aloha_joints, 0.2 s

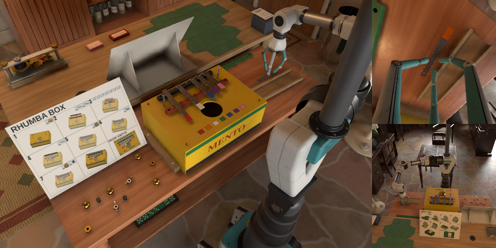R joints 88 80 -95 77 -89 78 1, 494 -566 798, 0 0 -100, -100 8 0, 33, tips 0 -23 200, 20 11 200, -20 11 200. Torso joints 292. Base. Camera -116 549 1759, 49 -44 -76, -66 -75 0
[1.530, 1.397, -1.653, 1.344, -1.552, 1.364, 0.026, 0.19, 0.000, -0.023, 0.200, 0.020, 0.011, 0.200, -0.020, 0.011, 0.200, 0.292, 0.000, 0.000, 0.000]

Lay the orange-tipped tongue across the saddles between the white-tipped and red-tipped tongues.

[1.526, 1.396, -1.655, 1.342, -1.551, 1.357, 0.025, 0.20, 0.000, -0.025, 0.200, 0.021, 0.012, 0.200, -0.021, 0.012, 0.200, 0.292, 0.000, 0.000, 0.000]
